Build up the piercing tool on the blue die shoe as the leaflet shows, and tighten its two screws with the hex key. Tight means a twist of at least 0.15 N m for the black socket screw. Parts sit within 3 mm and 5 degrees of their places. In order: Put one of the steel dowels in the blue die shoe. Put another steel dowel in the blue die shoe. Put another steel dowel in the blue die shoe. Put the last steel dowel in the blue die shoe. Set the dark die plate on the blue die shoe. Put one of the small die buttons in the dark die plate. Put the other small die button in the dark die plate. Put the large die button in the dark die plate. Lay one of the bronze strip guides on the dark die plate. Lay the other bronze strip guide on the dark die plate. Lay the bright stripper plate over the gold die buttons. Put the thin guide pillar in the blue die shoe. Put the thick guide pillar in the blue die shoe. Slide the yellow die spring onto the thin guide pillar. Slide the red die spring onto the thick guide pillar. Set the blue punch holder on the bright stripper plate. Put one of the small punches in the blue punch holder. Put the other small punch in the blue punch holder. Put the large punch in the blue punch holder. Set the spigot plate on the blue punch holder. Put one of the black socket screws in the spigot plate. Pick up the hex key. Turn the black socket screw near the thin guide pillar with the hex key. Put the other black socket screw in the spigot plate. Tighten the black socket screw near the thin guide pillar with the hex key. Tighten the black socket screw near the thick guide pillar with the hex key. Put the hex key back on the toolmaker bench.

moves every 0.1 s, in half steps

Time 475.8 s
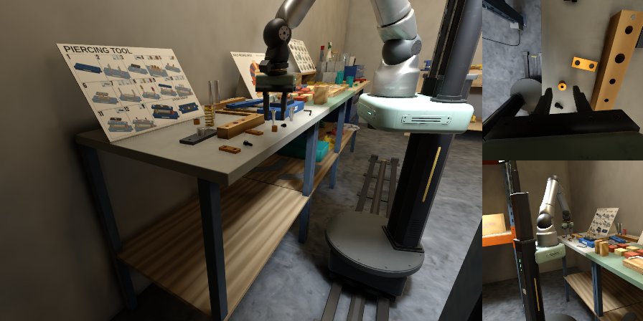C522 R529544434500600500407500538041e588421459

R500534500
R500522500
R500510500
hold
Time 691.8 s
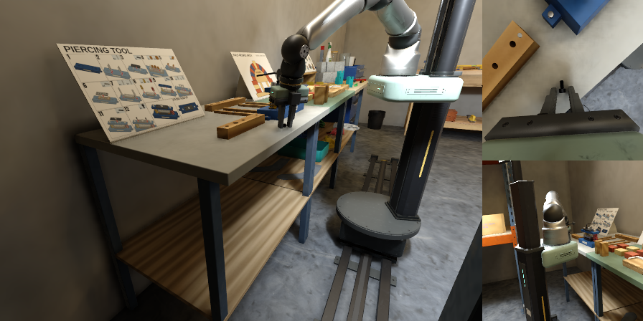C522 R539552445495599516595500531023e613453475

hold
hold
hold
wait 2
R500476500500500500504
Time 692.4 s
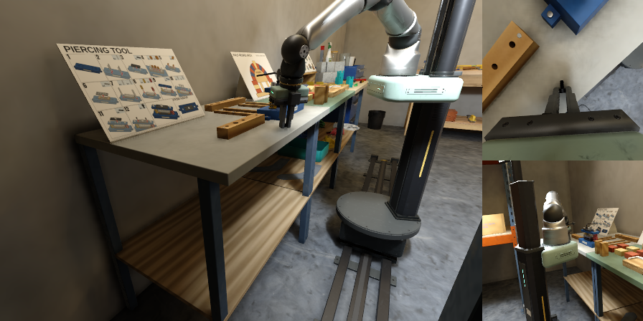C522 R539552445495599516595500530012e613453475

R500450500
R501422506498498498500
R504404515495496493500
R507394530488496488500
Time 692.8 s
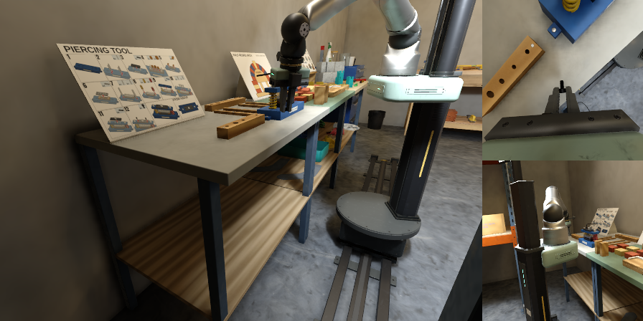C522 R540536447496599514595499532012e615442478

R511400544481494483500
R514414561473490477500
R518428576468488472500e487434589
R522444589462486469500e482448598
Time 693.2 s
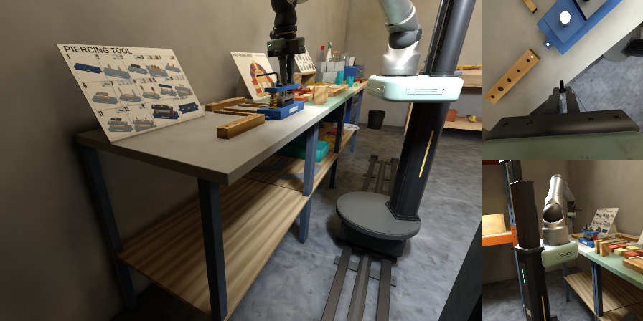C522 R543516460512599496592491539012e614425495

R523458595457486469500
R522472599455486468500
R522480599453486468500
R522486599452486470500
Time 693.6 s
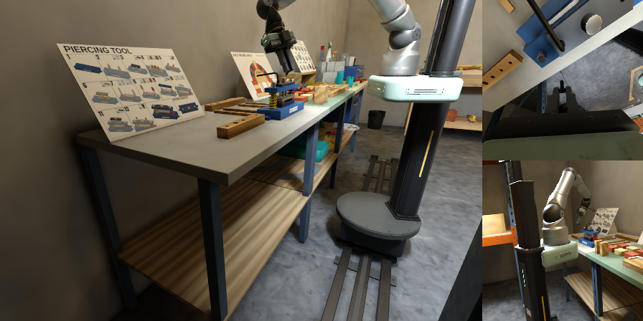C522 R547509478533590470585486551012e607420518

R522490601450488471500
R522492601450490473500
R520494603450490473500
R518506600451490476500
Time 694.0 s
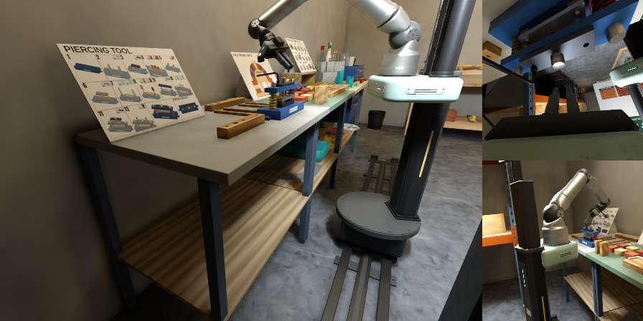C522 R552507500552564444577491563012e599427540

R517522592455494478500
R512534563468496485500
R505538529485498491500
R503524509494498497500
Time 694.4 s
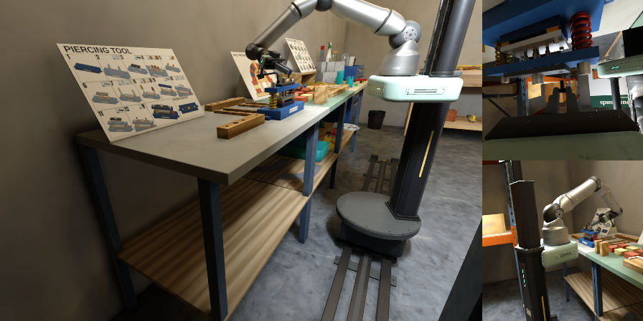C522 R555513517563538432574500567012e593440552

R502508502
hold
hold
hold
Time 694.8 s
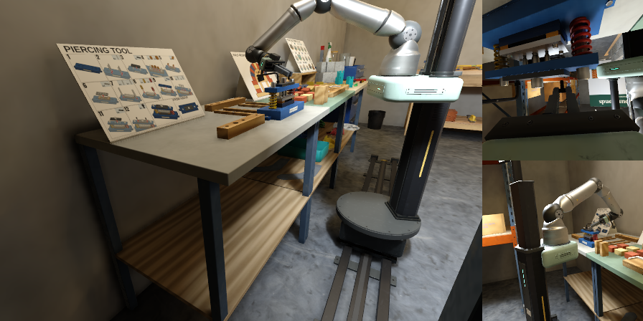C522 R555514517563537432574500568012e593441553

hold
hold
R498506500495500493500
R498512500487500490500
R498516500491500492500
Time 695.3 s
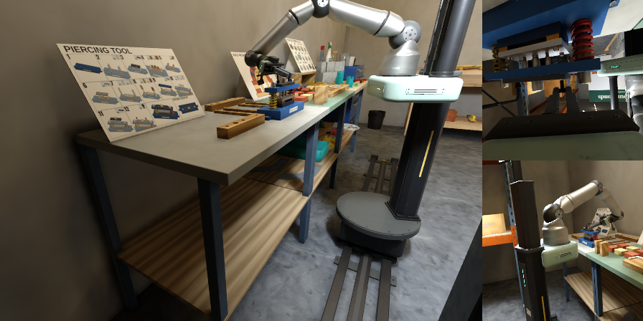C522 R555516517565531430573500568012e592445554

R500512500496500497500
hold
hold
R502500500
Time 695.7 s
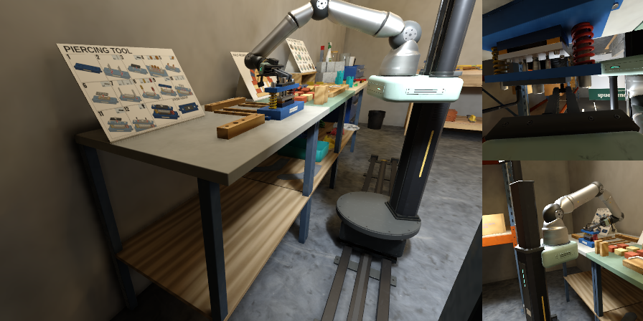C522 R555517517565530430573501568012e591447554

hold
hold
R500504500
R500508500
R500508500
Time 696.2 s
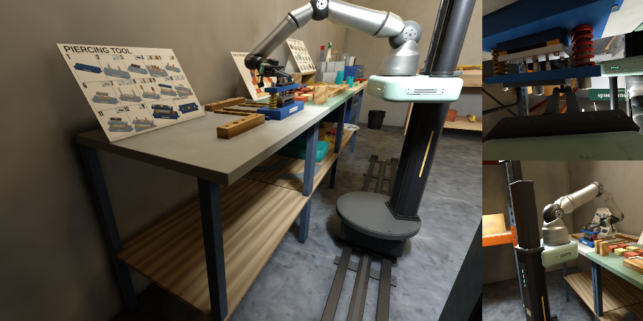C522 R555518517565530430573500568012e591448554

R500508500
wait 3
R500502500500500500521
hold
hold
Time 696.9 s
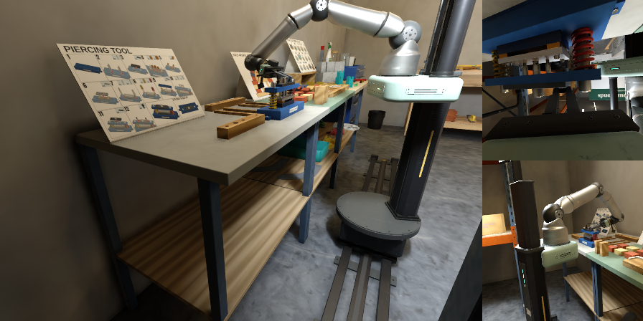C522 R555519517565530430573500568012e590448554

hold
hold
hold
R500488500
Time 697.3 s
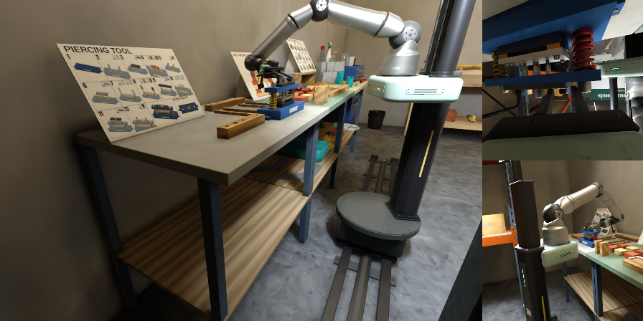C522 R555519517565530430573500568033e590448554

R500468500
R495448493503498509500
R487436480508496524500
R481444466512492538500
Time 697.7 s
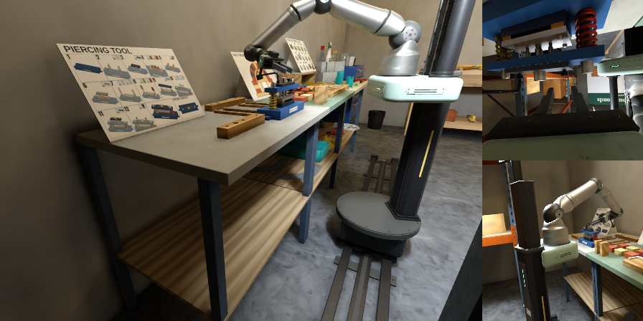C522 R554509515563537432572505569033e594439552

R474464459517486547500
R471484457518482550500
R469492456518482552500
R470496459520480550500
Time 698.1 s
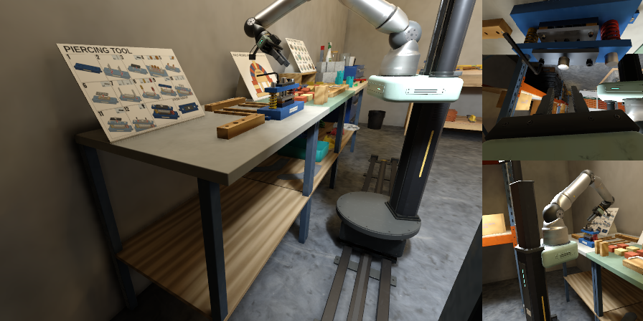C522 R548504506551567445558520579033e600426542

R470496461522478548500
R468496458523476546500
R468494460525474545500
R468498460527472543500
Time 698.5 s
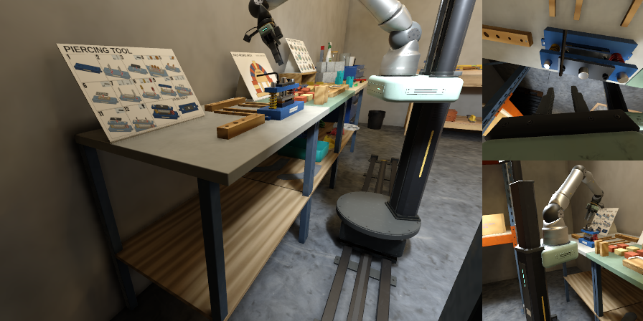C522 R541503497531589467534522591033e606418531

R468502460530470541500
R468518462530470539500
R468540462531472535500
R474552471526478527500
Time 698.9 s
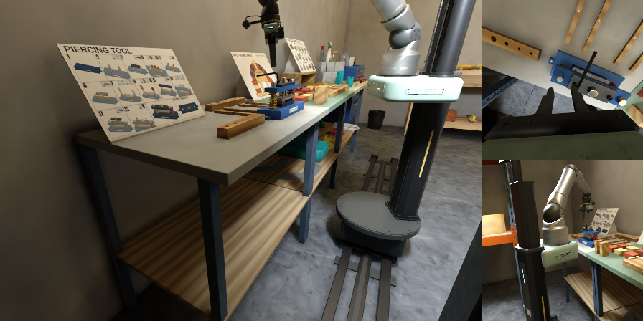C522 R534507489507600493507506600033e610416518

R486554484514488514500
R489540506505492507500
R479518527502490502500
R480504549500486500500
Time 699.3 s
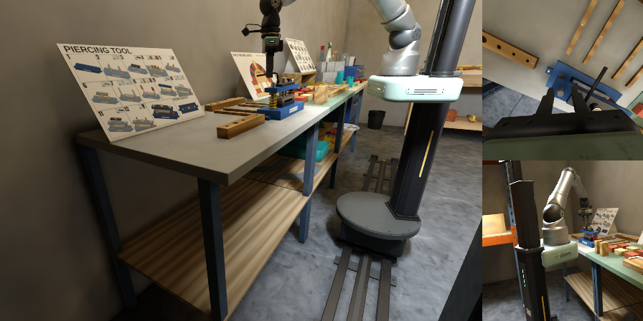C522 R530515489500600500498500600033e608420515

R490502571500480500500
R514500577500476500500
R541498570500476500500
R563498547500476500500
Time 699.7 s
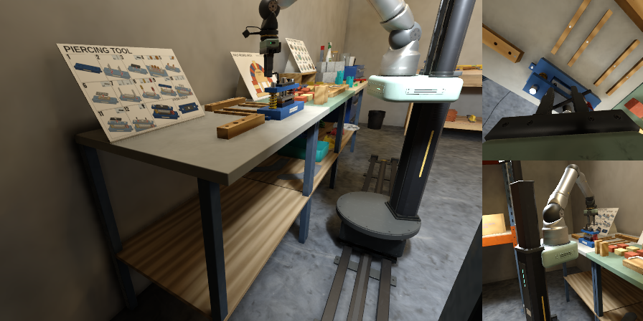C522 R532515505500600500481500598033e611414524

R578500519500476500500
R579500489500476500500
R570500459500476500500
R547500435500476498500
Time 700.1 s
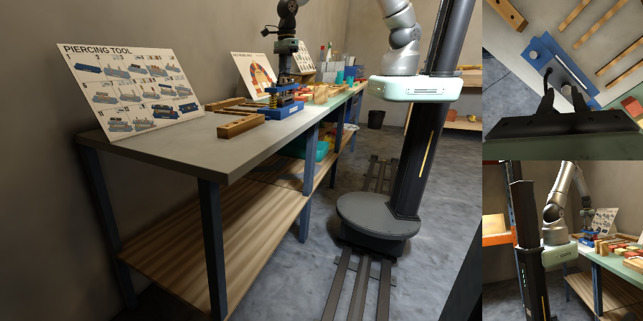C522 R549515503499600500463500593033e620405526

R519500422500476498500e504504464
R489500421500474498500
R459500430500474500500
R434500455500476500500
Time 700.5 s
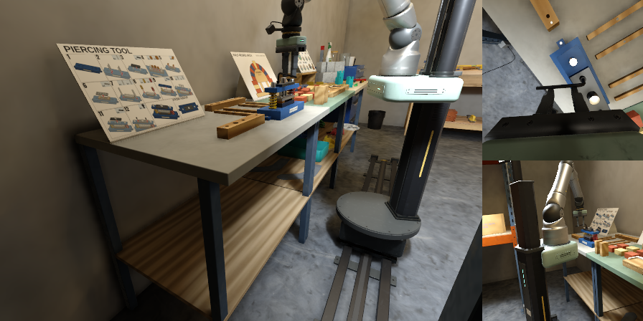C522 R549515488500600500447500585033e618409519

R422502481500476500500
R423502512500476500500
R432500542500476502500
R453500565500476502500
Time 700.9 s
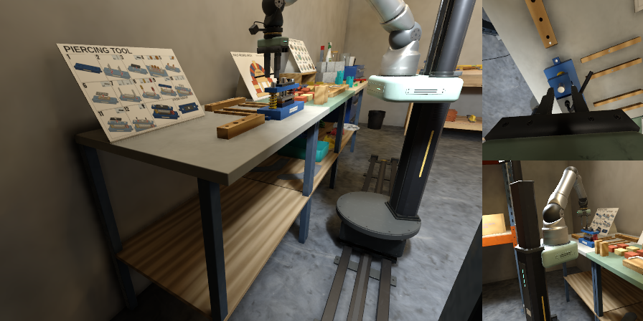C522 R533515487501600500432500574033e607419520

R479500580500476500500
R511500579500476500500
R542498568500476502500
R565498547500476500500
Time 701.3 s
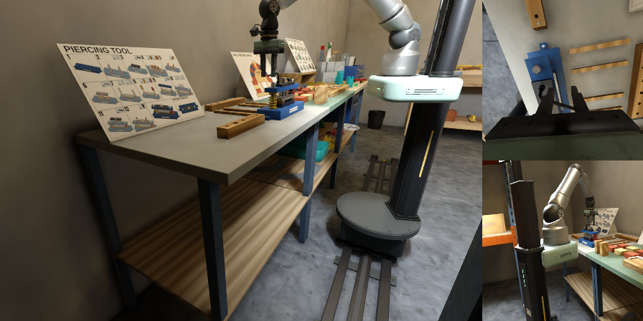C522 R533515505500600500418500558033e609415529

R580500519500476500500
R579500487500476500500
R568498458500476498500
R545500436500476498500
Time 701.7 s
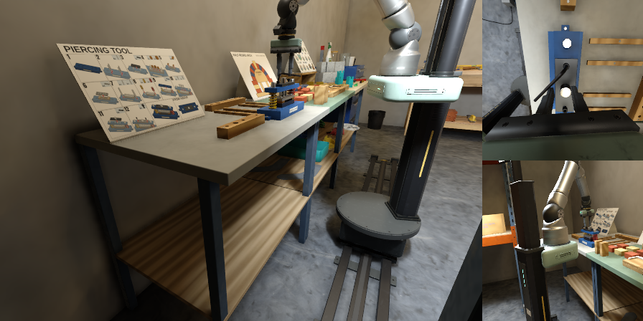C522 R547515505500600500410500544033e619406531

R519502422500476500500
R489500421500476500500
R457500430500476498500
R435502451500476500500
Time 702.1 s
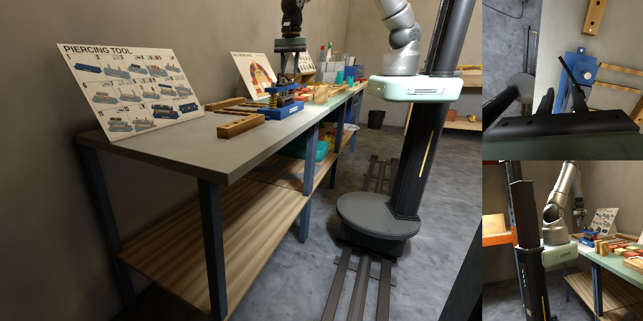C522 R549515488500600500403500526033e615410525

R422502481500476500500
R422500516500476500500
R430500543500476500500
R453500565500476502500
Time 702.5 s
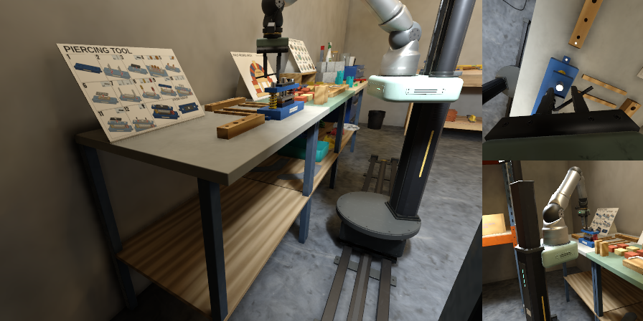C522 R531515488501600501400501505033e605421525

R481500578500476502500
R513500579500476502500
R543500570500476500500
R566498545500476500500
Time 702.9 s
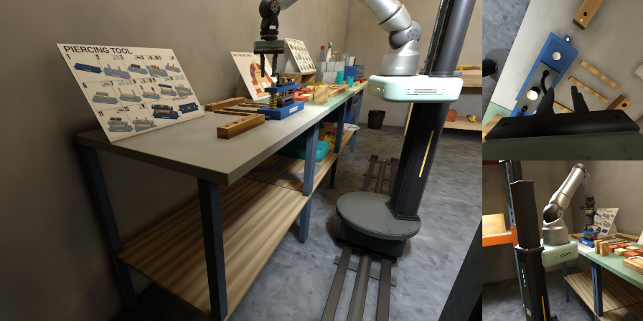C522 R531515503500600500401500488033e608416536

R578498517500476500500
R579500487500476500500
R568500458500476498500
R545500434500476498500
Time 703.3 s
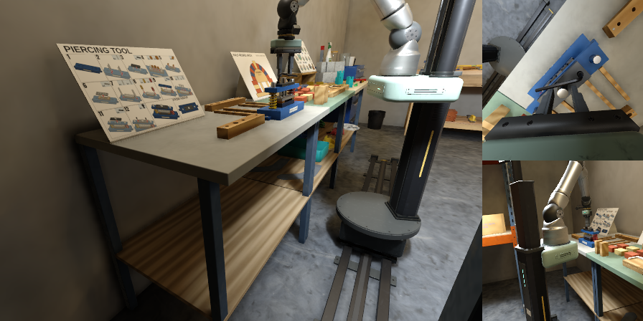C522 R549515503500600500405500468033e617407538

R517500420500476500500
R489500421500476500500
R459500430500476500500
R434502455500476500500
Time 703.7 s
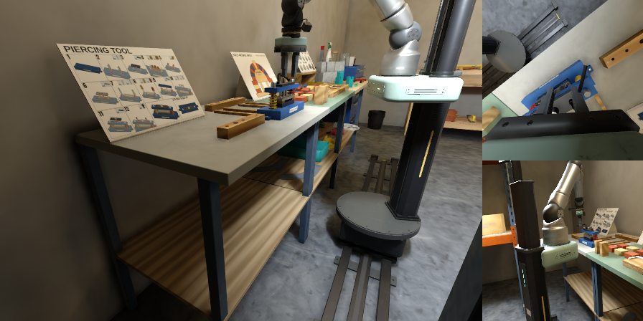C522 R547515487500600500413500451033e612411531

R420502481500476500500
R421500513498476500500
R432500544498476500500
R454500567500476500500
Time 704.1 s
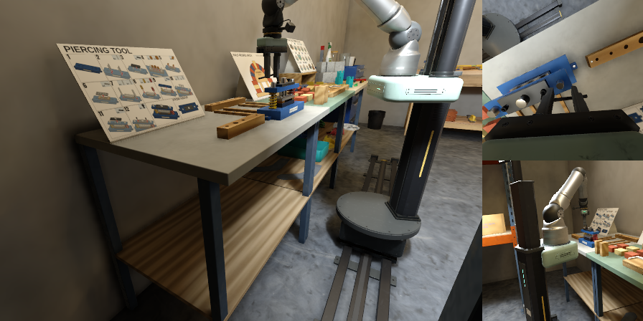C522 R531515488501600500424500435033e603423531

R483500580500476500500
R513500579500476502500
R543500570500478502500
R566498545500484500500
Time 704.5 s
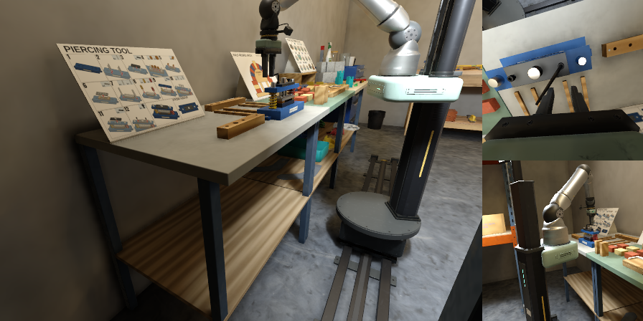C522 R531515503500600500435500424033e606418542

R579498515
R578500484
R568500456
R548500445
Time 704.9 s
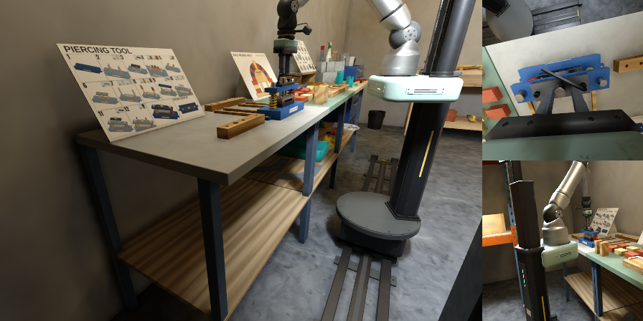C522 R549515503500600500439500421033e615409543

R524500451
R509500469
R502500486
hold
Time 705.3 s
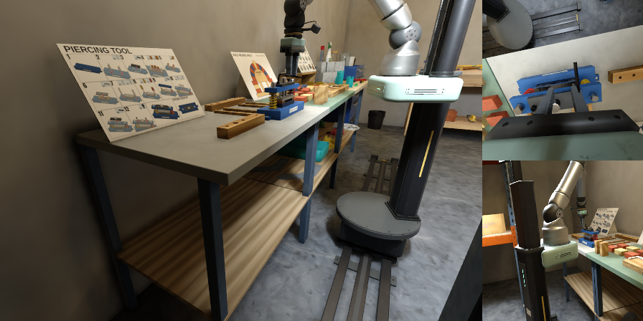C522 R553515496500600500439500421033e616408539

hold
R495486503
R489472506
R469472503
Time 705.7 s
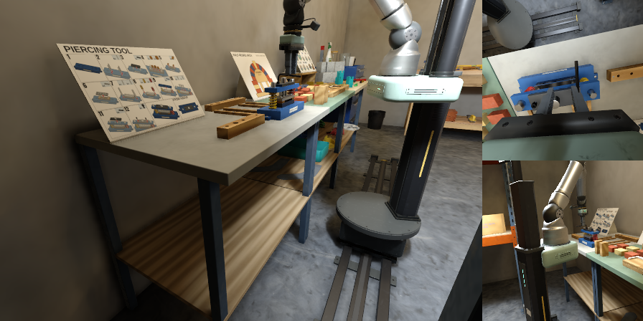C522 R551512496500600500439500421033e616408540

R450482498
R450492494
R462496496
R478498496
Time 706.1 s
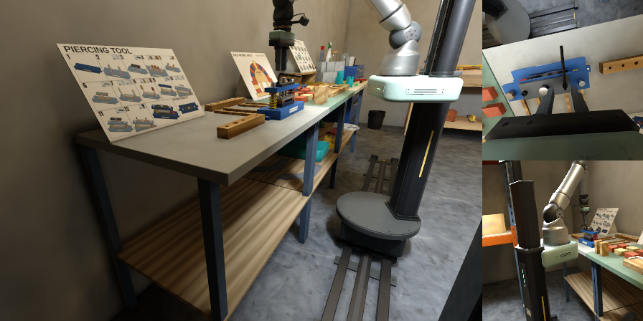C522 R542509495501600500439500421033e611412539

hold
hold
hold
hold
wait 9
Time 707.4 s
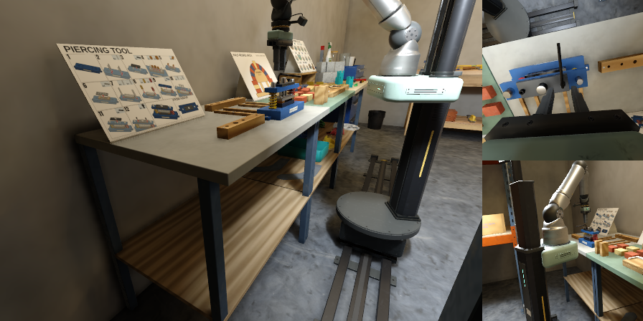C522 R541509495500600500439500421033e611413539

R500512500505500507494
R500522498510500512500
R502526498509500508500
R500526502504500503494
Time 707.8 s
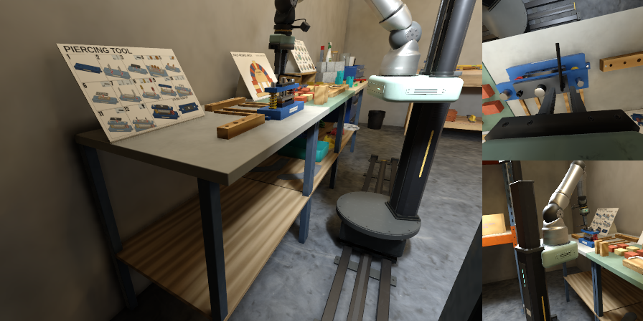C522 R541512495495600505439501421027e611412536

R498518502
R500504500500500500497
hold
R500500500
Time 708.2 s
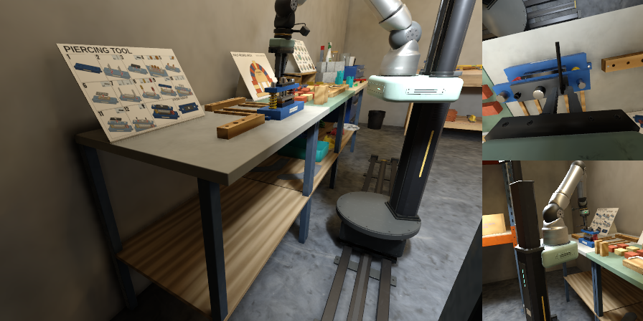C522 R541515495495600505439501421018e610413536

R500500500500500500494
R500500500
R500500500500500500496
hold
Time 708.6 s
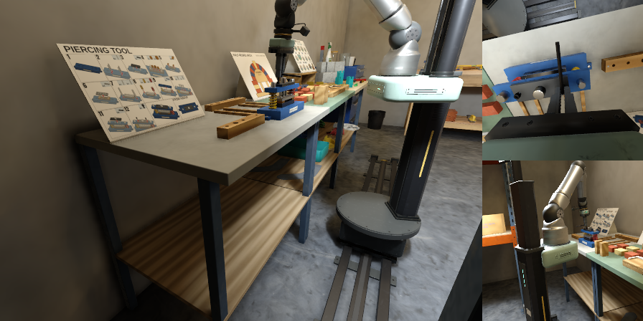C522 R541515495495600505439501421007e610413536

R500500500500500500497
hold
hold
hold
R498500500498524498500
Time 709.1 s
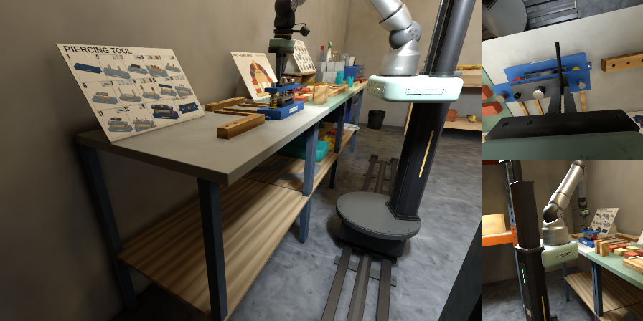C522 R541515495495600505439501421005e610413536

R498500500496550497504
R498500500496556497500
R498500500496556499500
R498500500496556499500
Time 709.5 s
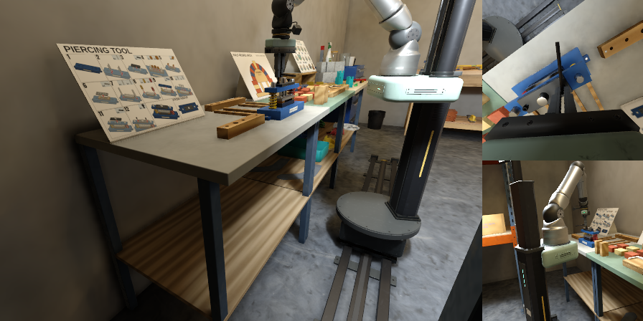C522 R540515495499600503413500451006e610414533

R496500499496554499500
R496500499496552499500
R498500500496552499500
R498500500498550502500
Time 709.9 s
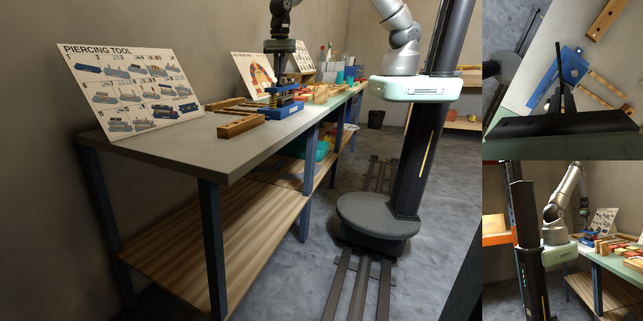C522 R540515495500600501401501486006e610414531

R498500500500548502500
R496500499500548500500
R496500499500546500500
R496500499500544502500
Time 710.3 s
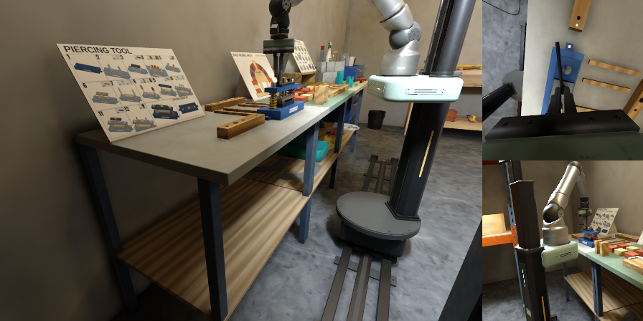C522 R540515495501600501404501528006e611413528

R496500499500542502500
R496500499500540500500
R498500500500538500500
R498500500500534502500
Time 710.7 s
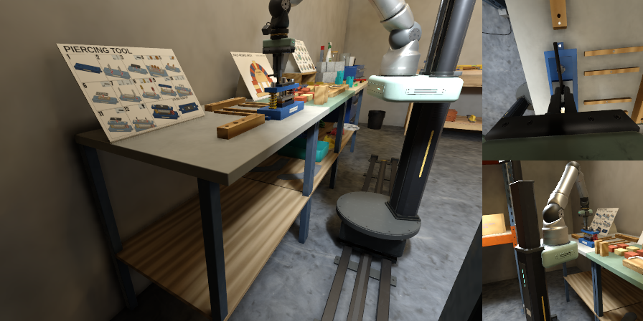C522 R539515495500600500415500553006e612413526

R498500500500528500500
R498500500498518500500
hold
R498500500500502500500
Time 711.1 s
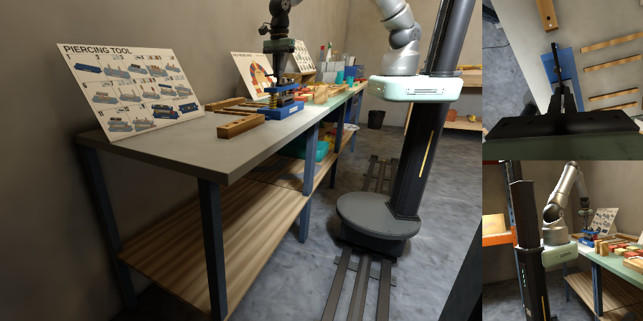C522 R539515495500600500425500566006e612412525

hold
hold
R500500500500518500500
R500500500500536500500
R500500500500542498500
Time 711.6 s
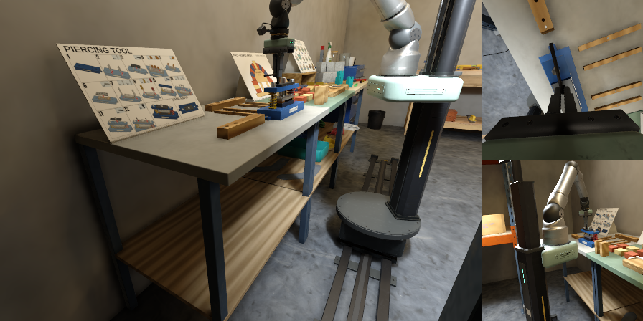C522 R539515495499600500431499572006e613412524

R498500500498540498504
R498500500498526500500
R500500498500510500504
hold
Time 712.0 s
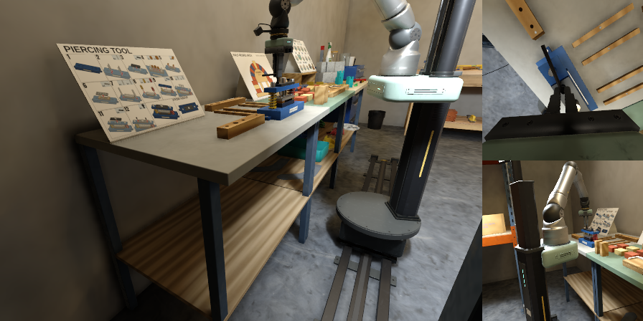C522 R539515495500600501449499586008e613412522

hold
hold
R498500500498478500500
R498500500498454500500
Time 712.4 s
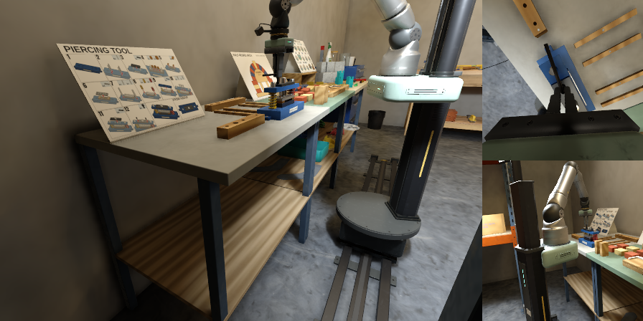C522 R539515495500600500439500579007e613412523

R498500498500446500500
R499500496500448500504
R498500498500466500500
hold
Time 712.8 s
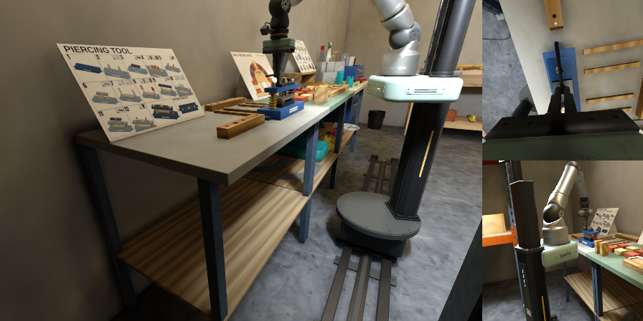C522 R539515495500600501419500558006e612413526

hold
hold
hold
R500480502
R505462509
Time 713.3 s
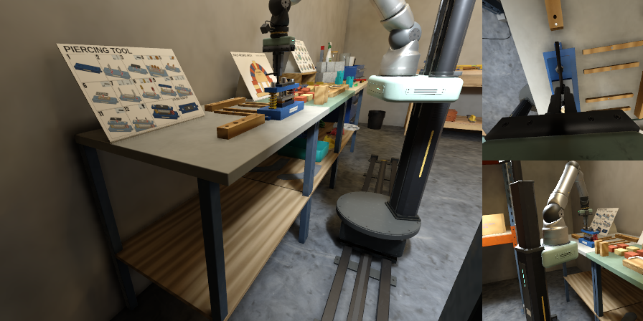C522 R539512495500600501418500558006e613412526

R522456536498494502500
R540468563498492500500
R550484579500492498500
R550500579500494498500
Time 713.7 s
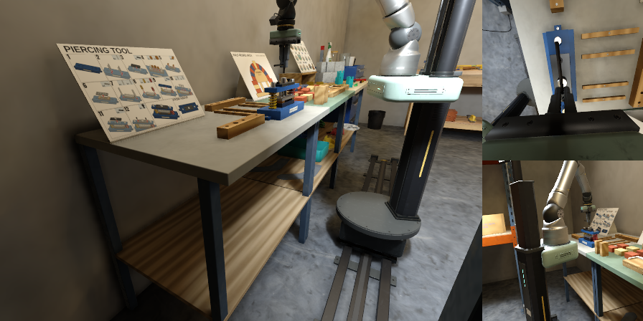C522 R548507509500600500415500553006e621403533

R535516556500496500500
R521524532500496500500
R508518511
hold
